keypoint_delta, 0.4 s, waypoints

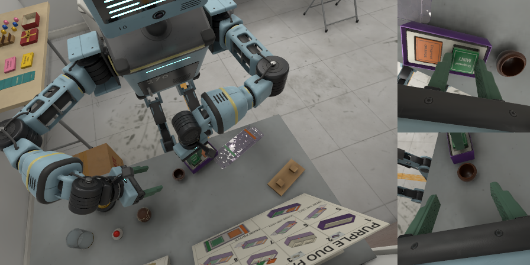R -218 662 240, 54 72 44, 62 1 -78, 76. L -86 731 342, 0 100 -1, -78 -1 -63, 35. Camera 785, -8 85 52, 100 9 0

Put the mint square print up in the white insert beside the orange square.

L500509499504500504496500498
